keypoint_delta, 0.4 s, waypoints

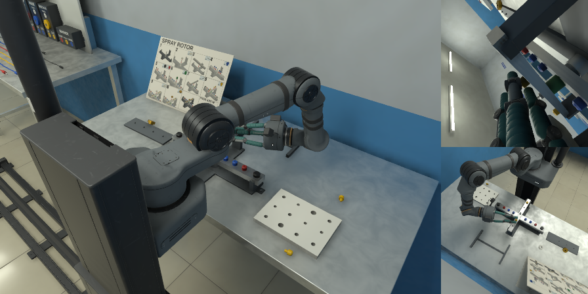R 19 654 944, -95 10 29, 11 99 1, 26. Base. Camera 777, -1 61 79, 100 1 0

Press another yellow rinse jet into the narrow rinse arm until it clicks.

R495493501502520501498480501 B500500500
